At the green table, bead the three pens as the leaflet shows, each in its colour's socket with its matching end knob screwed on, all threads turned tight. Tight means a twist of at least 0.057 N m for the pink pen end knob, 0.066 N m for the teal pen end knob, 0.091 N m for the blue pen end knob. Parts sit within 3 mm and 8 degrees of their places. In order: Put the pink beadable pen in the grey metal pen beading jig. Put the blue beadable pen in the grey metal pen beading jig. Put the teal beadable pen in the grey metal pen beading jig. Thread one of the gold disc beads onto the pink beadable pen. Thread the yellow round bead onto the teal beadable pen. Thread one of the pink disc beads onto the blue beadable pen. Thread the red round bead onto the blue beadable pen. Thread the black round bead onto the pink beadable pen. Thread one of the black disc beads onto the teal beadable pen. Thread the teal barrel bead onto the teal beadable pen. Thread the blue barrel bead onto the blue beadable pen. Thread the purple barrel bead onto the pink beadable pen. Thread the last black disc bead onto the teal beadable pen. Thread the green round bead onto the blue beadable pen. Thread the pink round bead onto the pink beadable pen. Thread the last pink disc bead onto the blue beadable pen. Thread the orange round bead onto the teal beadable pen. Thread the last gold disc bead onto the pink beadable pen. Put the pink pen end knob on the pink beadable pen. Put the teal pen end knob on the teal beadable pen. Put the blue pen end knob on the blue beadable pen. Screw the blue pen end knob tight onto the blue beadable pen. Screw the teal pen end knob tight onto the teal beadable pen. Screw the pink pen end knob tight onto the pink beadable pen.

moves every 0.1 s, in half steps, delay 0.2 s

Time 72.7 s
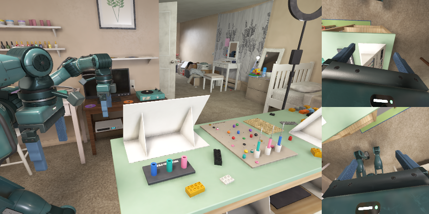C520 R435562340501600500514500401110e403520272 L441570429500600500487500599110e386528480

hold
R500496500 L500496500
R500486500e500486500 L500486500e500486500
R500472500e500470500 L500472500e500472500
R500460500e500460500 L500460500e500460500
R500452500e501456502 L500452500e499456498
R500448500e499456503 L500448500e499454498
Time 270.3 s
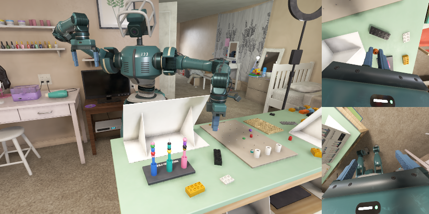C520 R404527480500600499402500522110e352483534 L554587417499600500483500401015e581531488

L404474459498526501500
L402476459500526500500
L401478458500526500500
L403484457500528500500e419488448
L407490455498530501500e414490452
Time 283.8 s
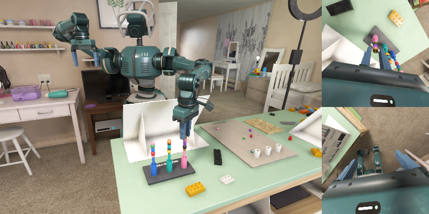C520 R404527480500600499402500522110e352484534 L523586398498600500435499424024e554530467

L500488500
L501474502
L511474506500496500500
L527482512500490500500
L553496523500486500500e547492523
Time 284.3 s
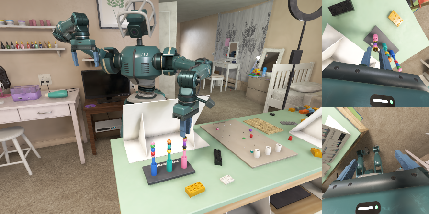C520 R404527480500600499402500522110e352484534 L524582399499600499435499424024e555528468

L575506533500484500500e566494537
L591514544500482500500
L595520548500478500500
L595524555502476499500
L593528560503476501500
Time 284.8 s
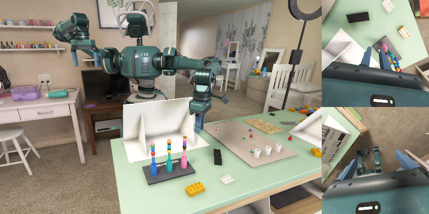C520 R404527480500600499402500522110e352484534 L544584408499600499449498414024e572528479

L589530564501478502500
L585532566500478500500
L579532573500476500500
L573534578502474499500
L562534582502474499500
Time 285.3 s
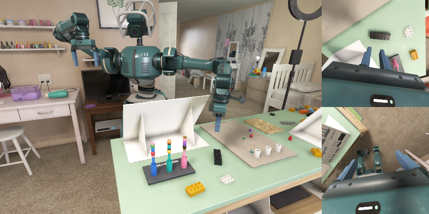C520 R404527480500600499402500522110e352484534 L567592425499600499468499405024e588530498

L552534584500474500500
L542536593500476500500
L536538598500476500500
L528538601501478502500e521484585
L525538603503478501500e515488585
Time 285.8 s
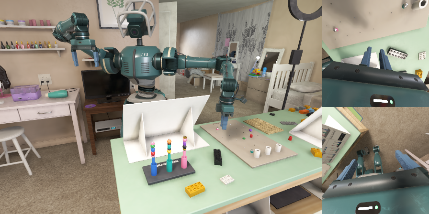C520 R404527480500600499402500522110e352484534 L580601449499600499492499400024e597527521

L517536601502480499500
L513534597500480500500
L510530583500482500500
L509522566500486500500
L505514546501490502500
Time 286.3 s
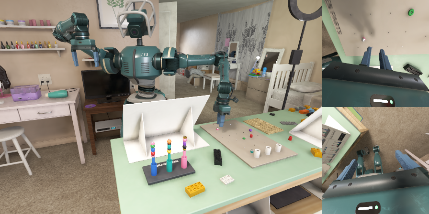C520 R404526480500600499402500522110e352484534 L585611475499600499511499401024e598522542

L503510527
L500504511502498499500
L502502504
L500500500500500500500
hold
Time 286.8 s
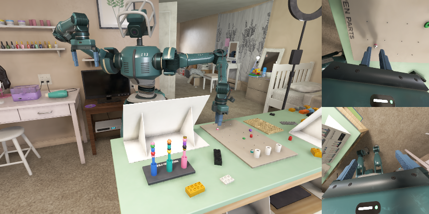C520 R404527480500600499402500522110e352484534 L586613482499600500516500401024e598521546

L500502500
L500510500
L500520500
L500530500
L501534502
L501530502
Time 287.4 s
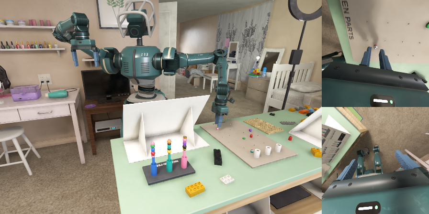C520 R404527480500600499402500522110e352484534 L586616482499600499516500401024e598521544

L500520500500500500477
hold
hold
L500500500
L500498500e501504506
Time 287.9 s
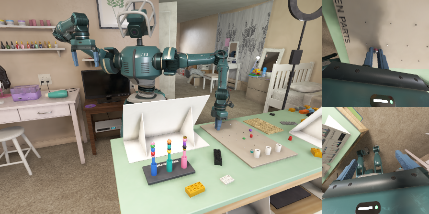C520 R404527480500600499402500522110e352484534 L586622482499600500516500401012e598522542

L500486500e499504513
L500466500
L500440500
L500416500
L500400500e493490544
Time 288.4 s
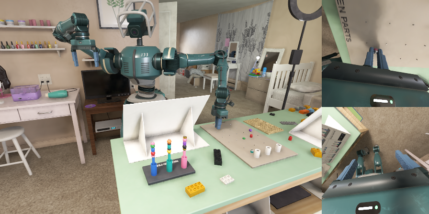C520 R404527480500600499402500522110e352484534 L586617482499600500516500401012e598521546

L499390498e493496544
L498388494e494496527
L495392489e497496508
L492406477e502502490
L488422468e507510475
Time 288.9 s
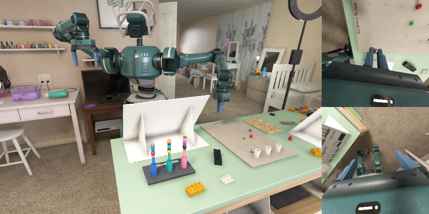C520 R404527480500600499402500522110e352484534 L586589481499600499516499401012e596519555

L488444466501494502500e507508466
L488464468500486500500
L488474466500470500500
L489478464500456500500
L487484460500450500500
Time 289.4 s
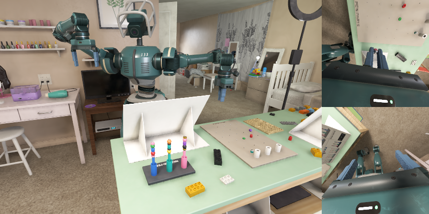C520 R404527480500600499402500522110e352484534 L582572473499600499527500404012e598521547

L484488457500448500500
L484492452500448500500
L482494449500448500500
L481500445500446500500
L480504443500446500500
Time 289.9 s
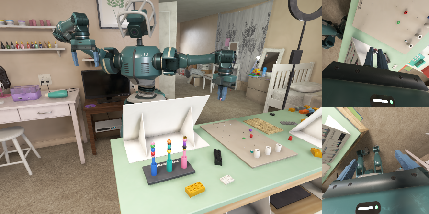C520 R404527480500600499402500522110e352484534 L579569462499600500564501423012e598522533

L479508441500448500500
L478510438500448500500
L477512436500448500500
L477514436499446498500
L478512438499446498500
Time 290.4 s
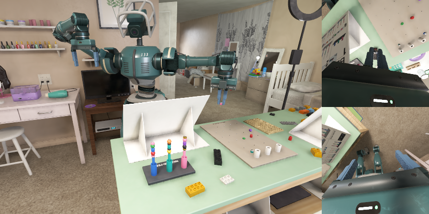C520 R404526480500600499402500522110e352484534 L573570446498600500593502463012e596526516

L478512438498448501500
L478512438498448501500
L478512438499448498500e470504441
L478510440499450498500e467502444
L480508443498454501500
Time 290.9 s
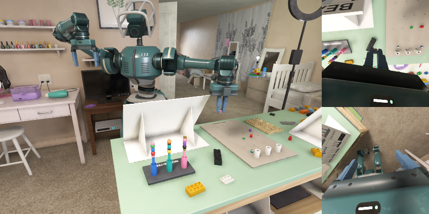C520 R404526480500600499402500522110e352484534 L567574429498600500599502512012e588530499

L484508459500466500500
L491506473500478500500
hold
L499500498497496499500
L500500500
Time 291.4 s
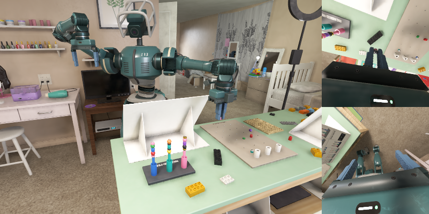C520 R404527480500600499402500522110e352484534 L563576418498600500590501543012e583532490

L500500500500500500500
hold
B500501499
B497504493
B491509481
